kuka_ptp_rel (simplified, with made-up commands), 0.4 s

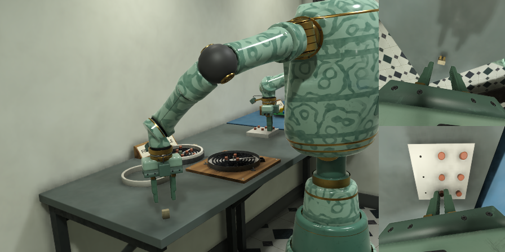R joints 30 64 -49 86 90 -83 33, 391 -462 34, -1 0 -100, 13 -99 0, 11. L joints 83 76 -118 93 100 -60 -9, 363 490 67, 1 0 -100, -71 -70 -1, 40. Torso joints 408. Base. Camera -312 1421 551, 51 -83 -23, -86 -51 -7

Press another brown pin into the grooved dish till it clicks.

R: PTP_REL {A1 1.61, A2 3.31, A3 0.24, A4 6.52, A5 3.11, A6 -4.23, A7 5.22}
R: GRIP(0.2)
L: PTP_REL {A1 -0.02, A2 0.01, A3 0.00, A4 -0.02, A5 0.01, A6 0.03, A7 -0.05}
